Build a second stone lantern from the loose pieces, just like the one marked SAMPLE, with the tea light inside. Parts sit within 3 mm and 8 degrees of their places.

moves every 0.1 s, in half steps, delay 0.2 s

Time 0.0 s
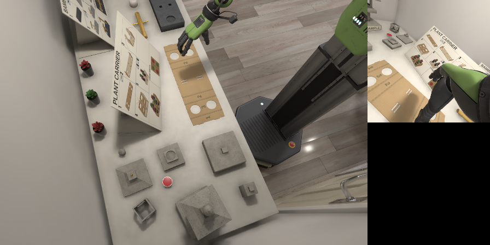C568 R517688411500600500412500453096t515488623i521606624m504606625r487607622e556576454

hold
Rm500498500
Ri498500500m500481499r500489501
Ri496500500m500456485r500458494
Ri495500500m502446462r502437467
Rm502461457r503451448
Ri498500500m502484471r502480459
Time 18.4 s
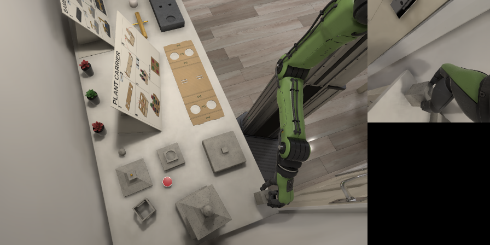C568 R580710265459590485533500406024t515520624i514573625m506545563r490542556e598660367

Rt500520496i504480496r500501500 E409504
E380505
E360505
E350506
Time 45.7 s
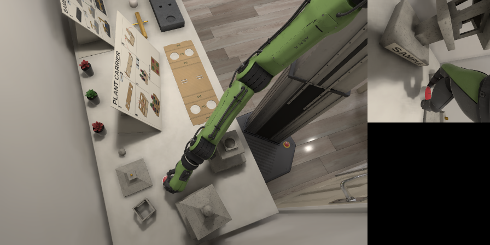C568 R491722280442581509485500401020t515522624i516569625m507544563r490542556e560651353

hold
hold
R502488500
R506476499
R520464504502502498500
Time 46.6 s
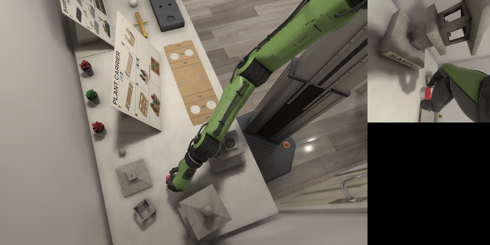C568 R495714281443581511484502401020t515522624i516569625m507544563r490542556e561652360

R575452550506490501500
R575454552504486502500
R575454552502484502500
R577454550500482502500
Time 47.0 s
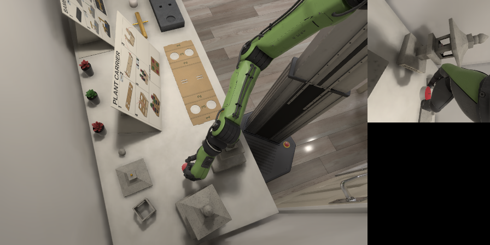C568 R511703291443581512489507401020t515522624i516569625m507544563r490542556e565653377

R579454548498482502500
R576460542496482500500
R571468535496482500500
R565476529494482499500
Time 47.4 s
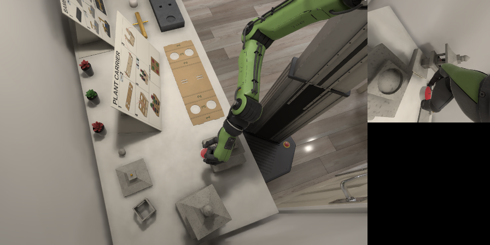C568 R527693302440580504502507400020t515522624i516569625m507544563r490542556e568649395

R560484526494484497500
R552496521494488497500
R542508518496490498500
R529518513496492498500
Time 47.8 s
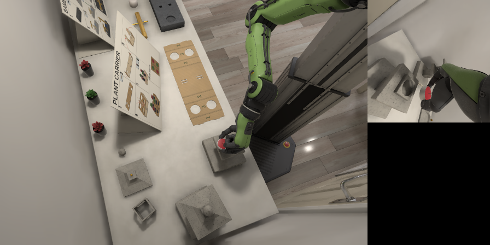C568 R541687308441580493515502401020t515522624i516569625m507544563r490542556e572644407

R517524508
R508520505
R504512502
R502504502500500500500
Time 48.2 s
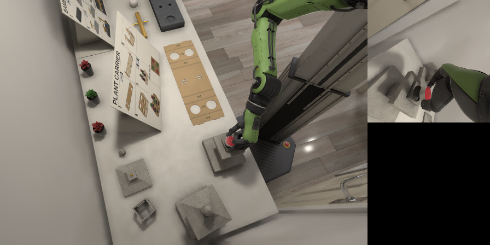C568 R548690310443581488520499402020t515522624i516569625m507544563r490542556e577643412

hold
Rt502512498i501488497m500501500r500501500
hold
hold
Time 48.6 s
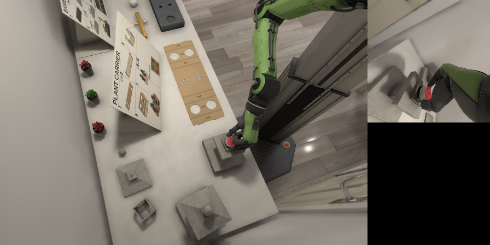C568 R548692311443581487521499402020t515522624i516569625m507544563r490542556e578643412

R500502500
R500504500
R500506500
R500506498
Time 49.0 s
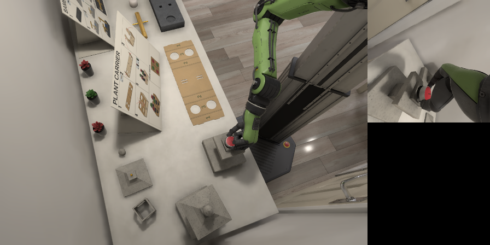C568 R548692311443581487521499402021t516522624i515569625m507545563r490543556e578643412

R500508498
R500512500
R502512500
R502510500
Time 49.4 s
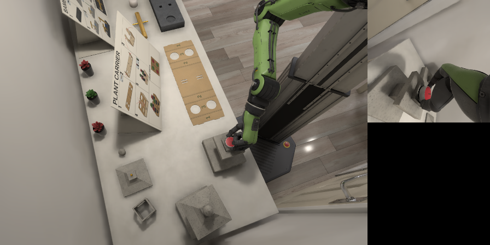C568 R548693311443581487521499402021t516522624i515569625m507545563r490543556e579644411

hold
hold
hold
hold
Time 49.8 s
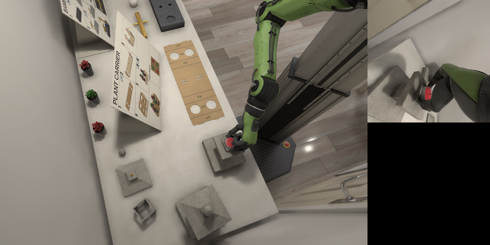C568 R548695311443581487521499402021t515521624i515569625m507545563r490543556e581644411

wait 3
Rt501510498i501491498
Rt500504499i500497499
Rt500499500i500501500
Rt500498500i500502500
Rt501497500i501503500
Rt501496500i501504500
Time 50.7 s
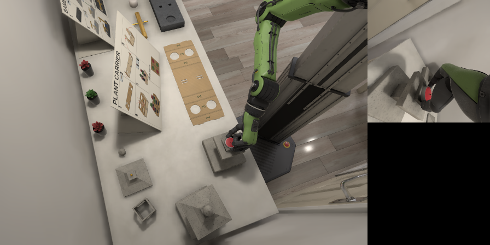C568 R548695311443581487521499402022t515520624i515570625m507545563r490543556e581644411

Rt501488500i500513500m500499504r500498504
Rt501487500i500514500m500498507r500497506
Ri500508500m500498508r500498507
Rt500499500i500501500m500500506r500499505
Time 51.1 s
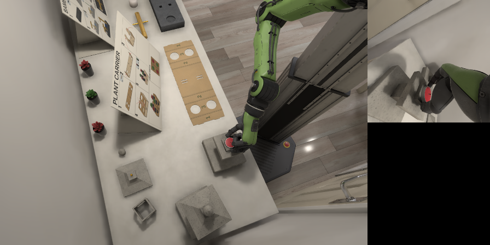C568 R548695311443581488521499402031t515515624i515576625m507545564r490542557e581644411

Rt500503500m500500504r500500504
R500494498
R500488498t500502500
R500478498
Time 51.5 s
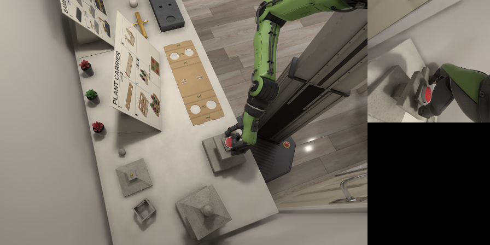C568 R548695311443581487521499402041t515508624i515584625m507543573r490540565e581644411

R500468500
R496458500498500500500
R488454497496500502500
R467470489492496503500
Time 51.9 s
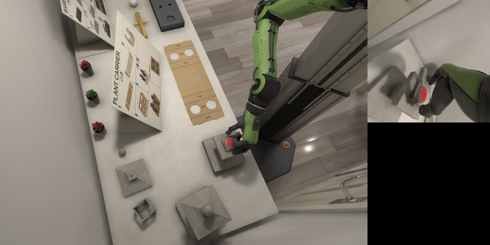C568 R548690310443581487521499402039t515510624i515584625m506543574r490540566e576642412

R444494482487494505500t500496500i500504500
R426510480484490502500t500489500i500511500
R417516483482488502500
R409518489484486502500
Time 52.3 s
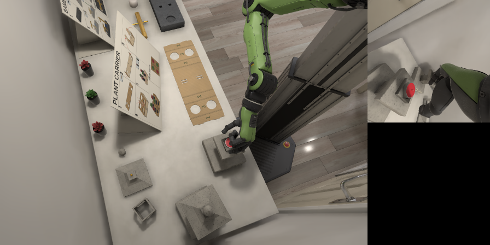C568 R541685308442579481523494403040t515509624i515585625m506543574r490540566e565637413

R402516496484486500500
R399508504486486501500
R396500509486484501500
R398492516488484501500
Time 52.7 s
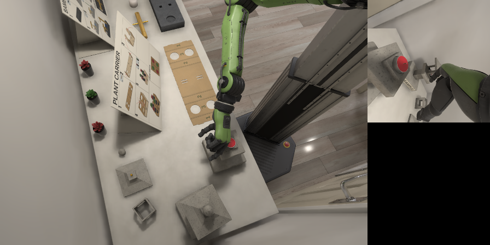C568 R522688305444575466532482407055t515499624i515594625m506543574r490540566e548626410

R401482524490486501500
R407474528492486501500
R410466533492488501500
R412458537494488501500
